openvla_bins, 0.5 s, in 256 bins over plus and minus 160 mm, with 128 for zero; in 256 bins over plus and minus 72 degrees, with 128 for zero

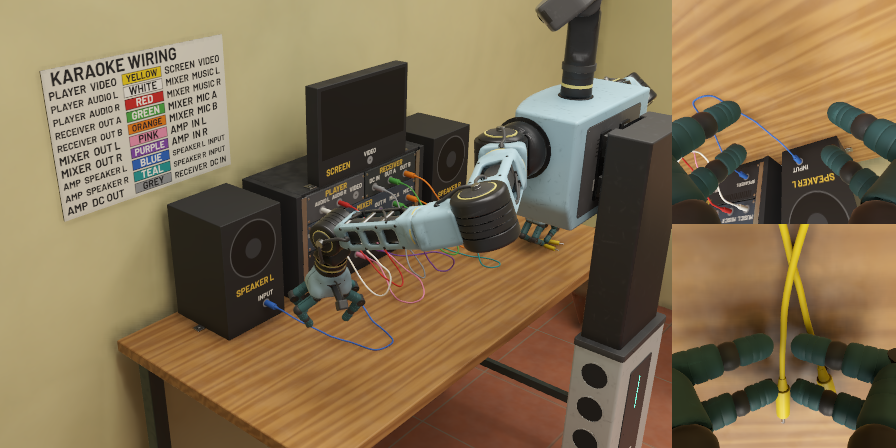R 575 62 2307, 1 91 42, 71 -30 63, 10, tips 19 -14 107, 19 12 106, -19 12 106, -19 -12 106. L -22 180 1589, -8 75 66, -95 13 -27, 58, tips 19 37 119, 19 -37 119, -19 -37 119, -19 37 119. Base. Camera 1015, -1 -91 -41

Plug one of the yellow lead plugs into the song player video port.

128 133 129 128 128 128 34 128 128 128 128 129 129 128 129 129 128 127 129 128 128 128 128 128 128 132 128 128 128 128 128 128 128 128 128 128 128 128 128 128 128
